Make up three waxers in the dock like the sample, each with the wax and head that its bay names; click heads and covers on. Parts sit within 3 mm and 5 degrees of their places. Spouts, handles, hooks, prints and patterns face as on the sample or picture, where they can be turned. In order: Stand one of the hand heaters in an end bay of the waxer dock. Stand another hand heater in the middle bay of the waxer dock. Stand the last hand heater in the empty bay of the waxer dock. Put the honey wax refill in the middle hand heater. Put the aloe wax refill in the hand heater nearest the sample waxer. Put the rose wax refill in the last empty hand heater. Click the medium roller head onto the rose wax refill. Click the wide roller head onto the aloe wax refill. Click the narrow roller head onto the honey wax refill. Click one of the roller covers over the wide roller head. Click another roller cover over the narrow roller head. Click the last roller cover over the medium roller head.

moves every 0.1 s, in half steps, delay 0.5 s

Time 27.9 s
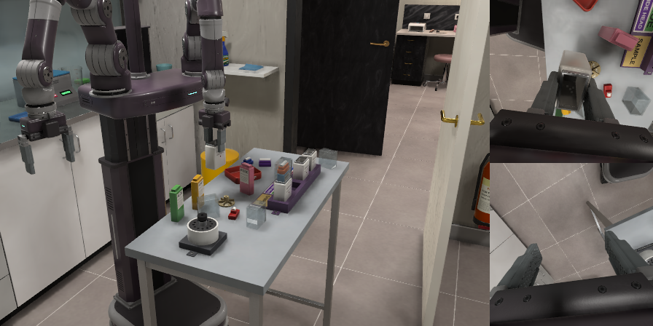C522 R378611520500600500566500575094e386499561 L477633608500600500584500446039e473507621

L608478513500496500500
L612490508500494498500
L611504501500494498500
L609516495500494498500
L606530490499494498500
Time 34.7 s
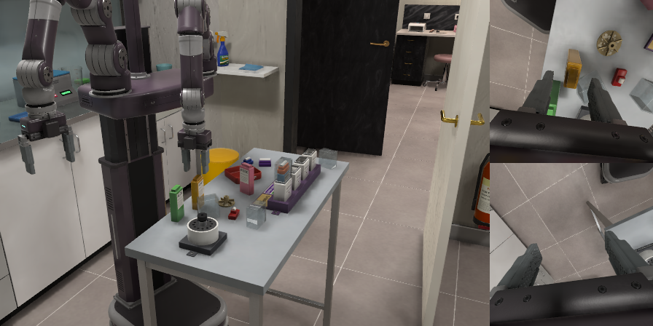C522 R378611520500600500566500575094e386498561 L463643585501600500595500469052e461521609

L501534504498500500500
L500522502
L500510502
L500502502
hold
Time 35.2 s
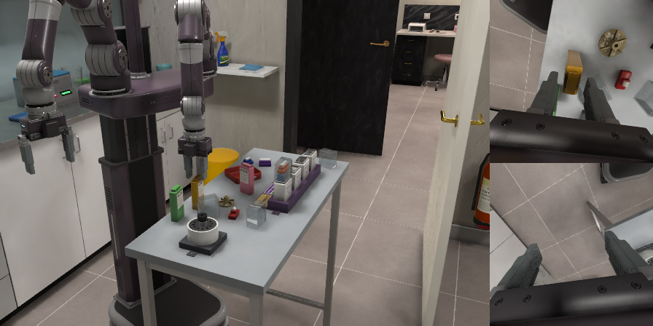C522 R378611520500600500567500575094e386499561 L463650584500600501595500468040e461525607

hold
L500498502500500500472
hold
hold
hold
L501488504
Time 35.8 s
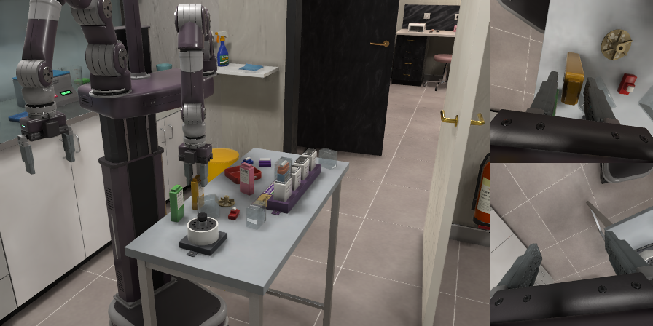C522 R378611520500600500566500575094e386499561 L463654584501600500595499468040e461530605

L501470504
L507448506500502502500
L516428510
L534420519
L553418528500502500500
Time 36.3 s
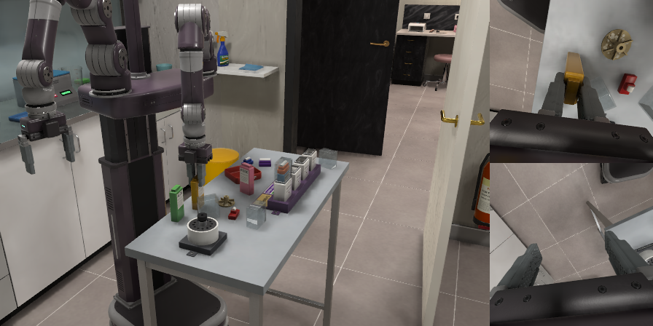C522 R378611520500600500566500575094e386499561 L463654584501600500595499468023e461530605

L567426536500504500500
L578436543
L586448545502502499500
L590456546502504499500
L593464547
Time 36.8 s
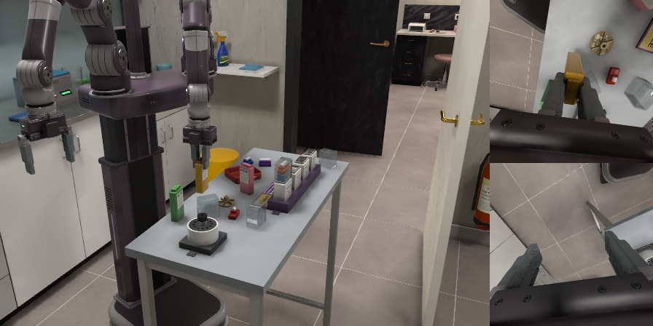C522 R378611520500600500566500575094e386498561 L468638587500600499594500467023e464518611

L595470549500502498500
L597474549500502498500
L596480551500504498500
L597486549
L599490550500504498500
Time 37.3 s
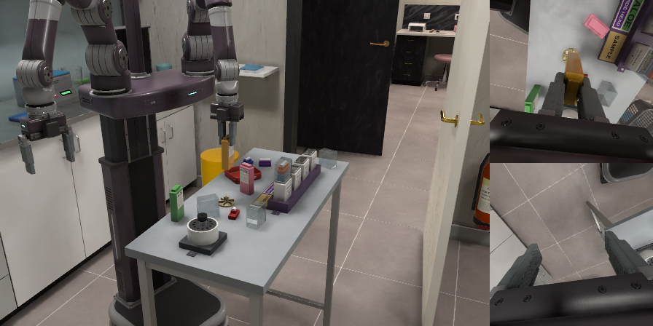C522 R378611520500600500566500575094e386499561 L489624597499600500593501464023e477504624

L600494552
L600500552500502498500
L599506550500502498500
L599512550500504498500
L589518547
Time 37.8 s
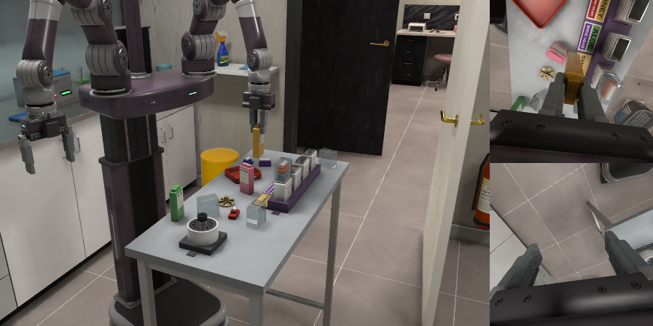C522 R378611520500600500566500575094e386499561 L514619610499600500592500462023e491501636

L575526540500502498500
L552530530500502498500
L532528519
L514520510
hold
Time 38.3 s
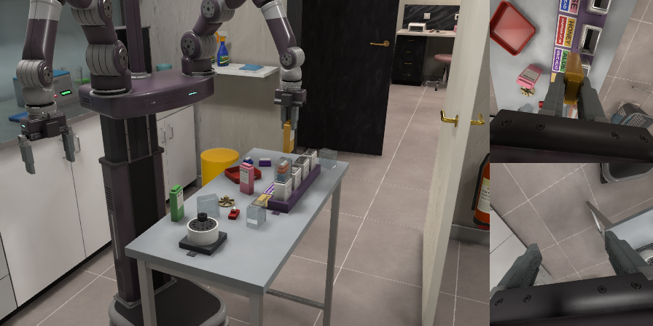C522 R378611520500600500566500575094e386499561 L540620623499600500591501459023e505505644

L500500502
hold
hold
hold
L500506502500502500500
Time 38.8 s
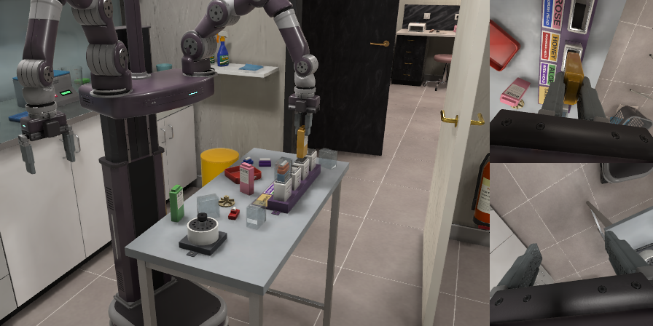C522 R379611520500600500566500575094e386499561 L550627628500600500591500458023e514513647

L498512501
L498516501500500498500
L500522502500500498500
L499542504
L499562504
L499570504
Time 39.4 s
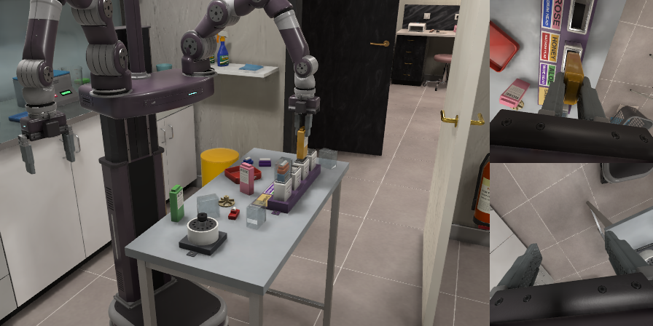C522 R378611520500600500566500575094e386499561 L550628628500600500590500457023e514513647

L501562502
L499542504
L499524504
L499510504
L500504502
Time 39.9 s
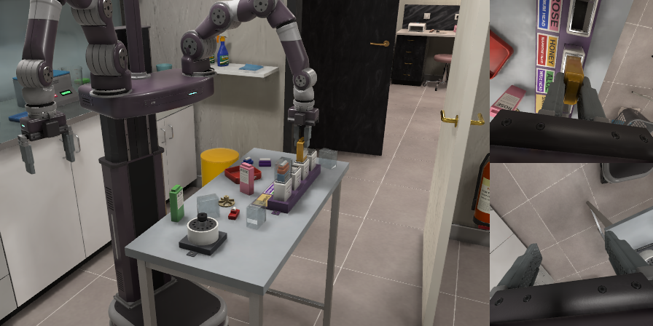C522 R378611520500600500566500575094e386499561 L550640628500600501590500457023e518520644

L500502502
hold
hold
hold
L499498504500500500517
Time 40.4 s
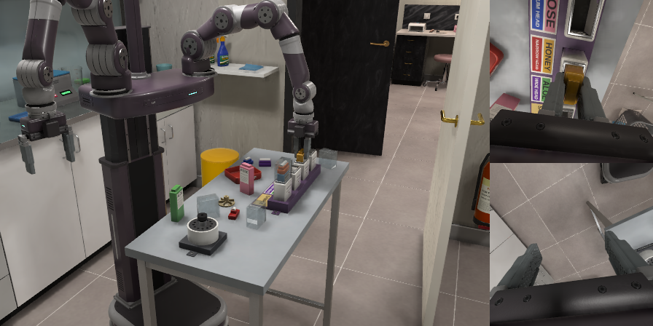C522 R378611520500600500566500575094e386499561 L550649628501600500590499457023e521529643

hold
hold
hold
L500490502
L498472501
L487456495
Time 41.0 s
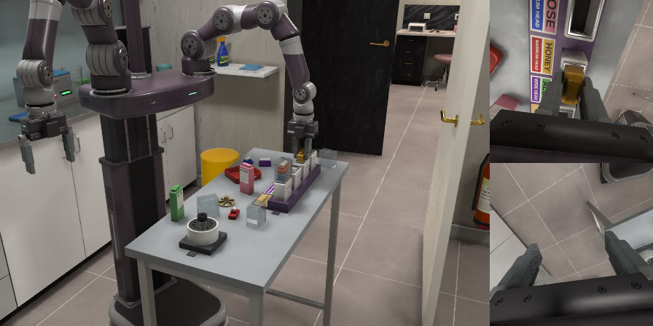C522 R378611520500600500566500575094e386499561 L550649628501600501590500457040e521529643

L466446481500498500500
L440450466
L421462455500496502500
Re500500502 L410474448e451464459
L409482446500496502500
L407486445
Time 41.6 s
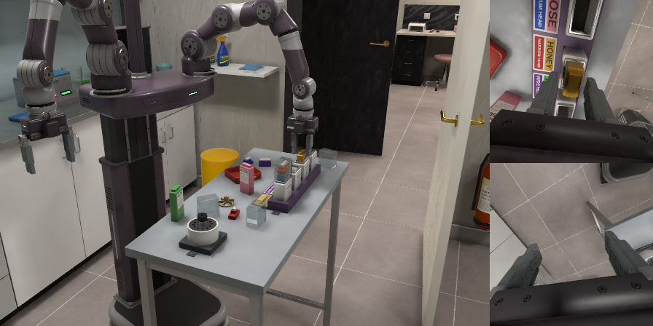C522 R379611520500600500566500575094e386499561 L549644627501600500590500457040e519525643

L404490447500498502500
L402492446500496502500
L404494447
L407496445500496502500
L405498445
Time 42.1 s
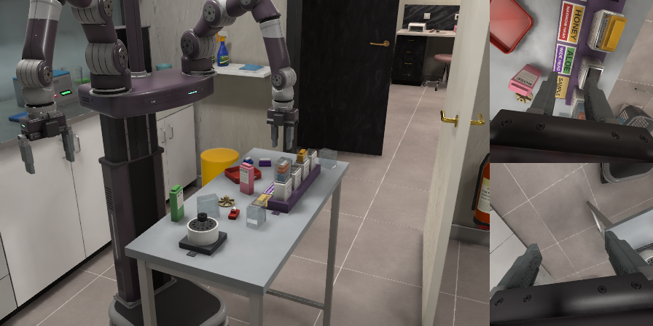C522 R378611520500600500566500575094e386499561 L529635615501600500592499460040e506514634

L405500445498496501500
L404502447498496501500
L404504447
L404506447500496502500
L405508445
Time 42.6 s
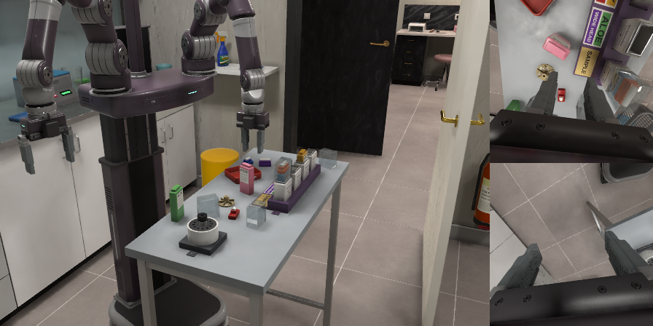C522 R378611520500600500566500575094e386499561 L505633600501600501593500463040e490511623

L407510445500496502500
L407514445
L406518447500498502500
L413524451500496502500
L426528458
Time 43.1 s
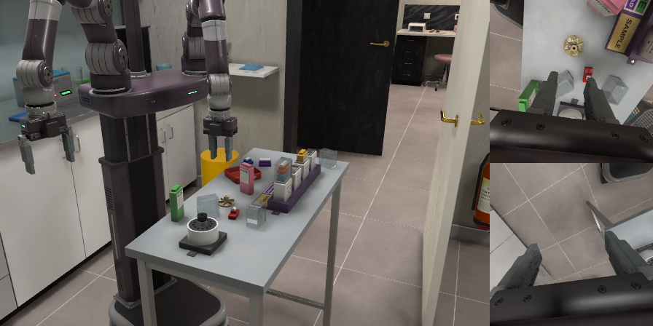C522 R378611520500600500566500575094e386499561 L478634583501600501594499466040e468515613

L447530472498498501500
L469528484
L487520495
L496508499
hold
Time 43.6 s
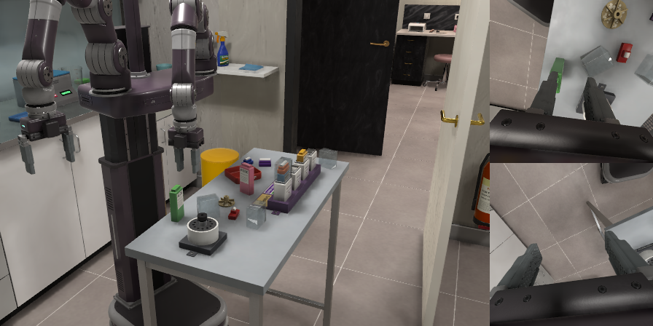C522 R378611520500600500566500575094e386499561 L456638570501600501595499468040e456522608

hold
hold
L501514502
L503528503500498500500
L503538503
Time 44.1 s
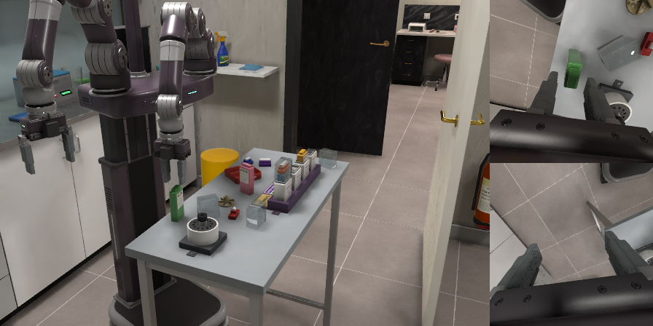C522 R378611520500600500566500575094e386499561 L449644565501600501595500469040e451529605

L501538502500500500500
L500532502
L500522502
hold
hold
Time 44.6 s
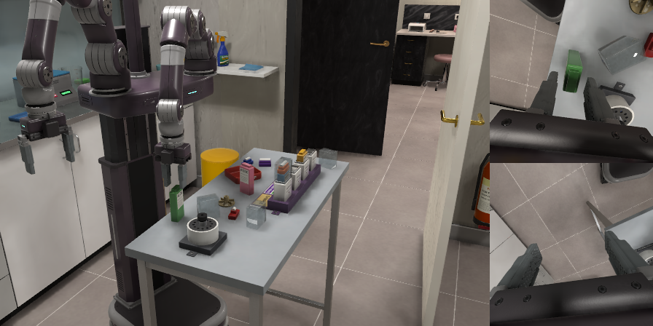C522 R378611520500600500566500575094e386499561 L449648565500600501595500470040e451532604

hold
L500500502500500500472
hold
hold
hold
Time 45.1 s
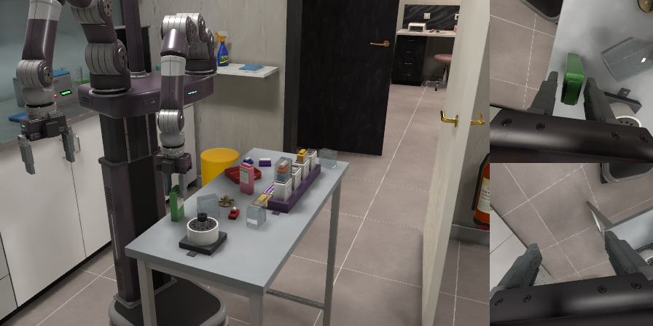C522 R378611520500600500566500575094e386499561 L449654565500600501595500470040e451538602

L501488504
L501470504
L504450509498500500500
L512432519498502500500
L524424537
L536424554500504500500
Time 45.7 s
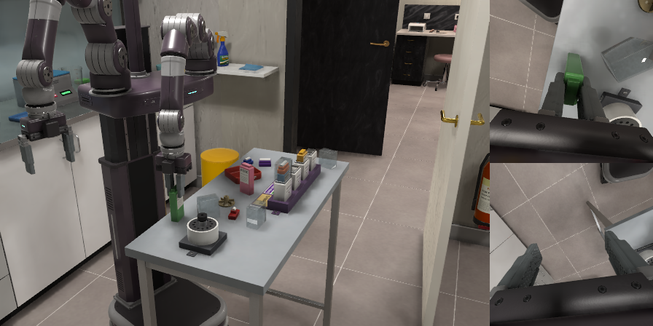C522 R378611520500600500566500575094e386499561 L449655565500600501595500470023e451538602

L547432568
L554442573502504500500
L562450574
L568458575
L574464573500504498500
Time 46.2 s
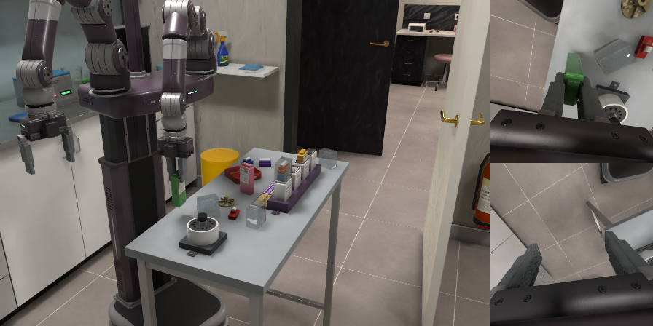C522 R378611520500600500566500575094e386499561 L451641568501600499595499469023e453525607

L579470570
L585476563502504499500
L590480558
L594484551500504498500
L598488546
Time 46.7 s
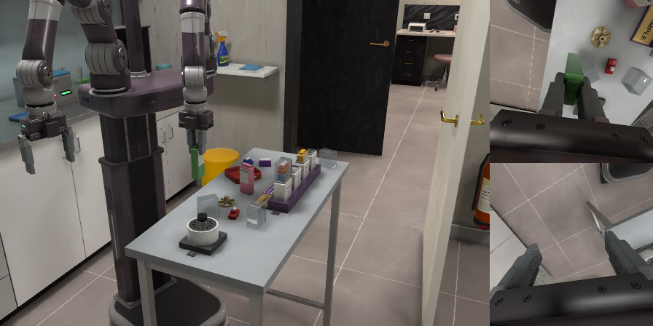C522 R378611520500600500566500575094e386499561 L466627586500600499594500466023e463507619

L600492538500504498500
L602494530
L604498522502502500500
L608502515500504500500
L607506509500504498500
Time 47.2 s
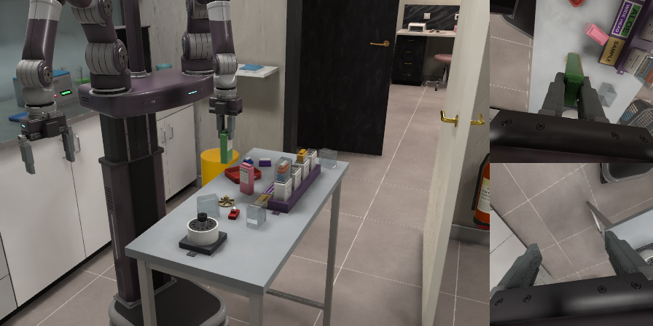C522 R378611520500600500566500575094e386499561 L488621602500600499593500463023e477500629

L606510504
L598514498500502498500
L583520497499504498500
L563522497
L539520500500502498500
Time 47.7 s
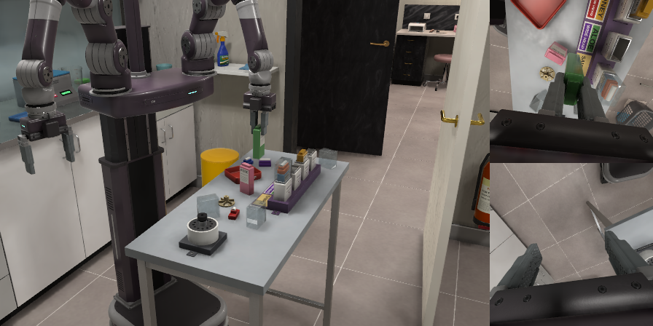C522 R378611520500600500566500575094e386499561 L515620608499600500592501460023e493502635

L519516499
hold
L501500502
hold
hold
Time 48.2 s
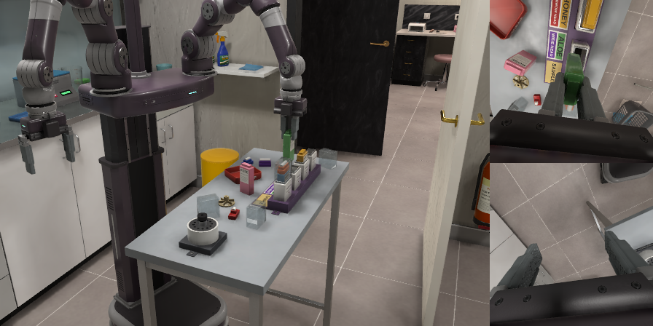C522 R379611520500600500566500575094e386499561 L538625608500600500591500458023e506512636

L500506502500498500500
L500514500
L502518500500498500500
L501522502
L499542504
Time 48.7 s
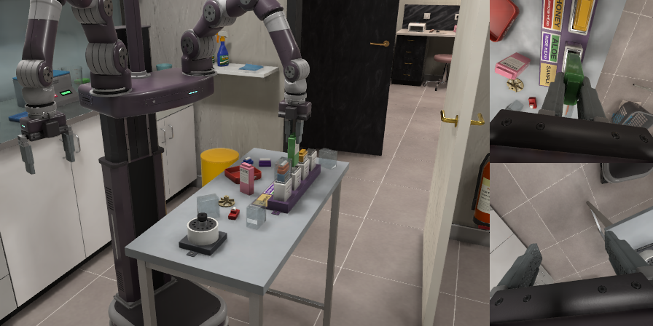C522 R378611520500600500566500575094e386499561 L541627608500600500591500458023e508514635

L499562504500500498500
L501568504
L501562504
L499544504
L500524502
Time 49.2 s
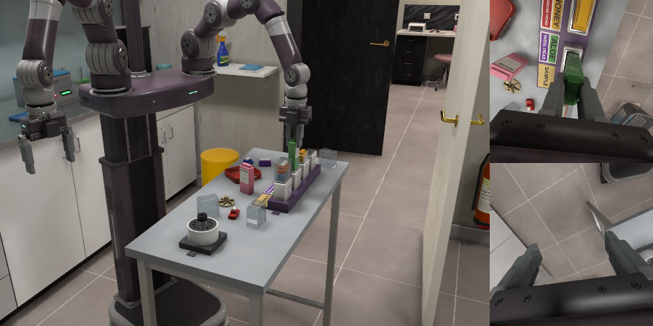C522 R378611520500600500566500575094e386499561 L541631607500600501591500459023e509518634

L501512502
L501506504
hold
hold
hold
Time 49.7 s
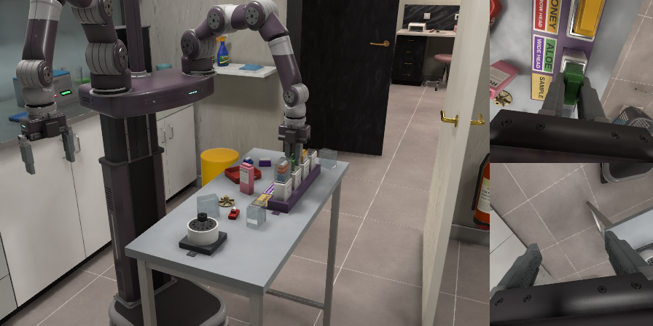C522 R378611520500600500566500575094e386499561 L541647608500600501591500459023e513529630

L501498502500500500517
hold
hold
hold
L500496502
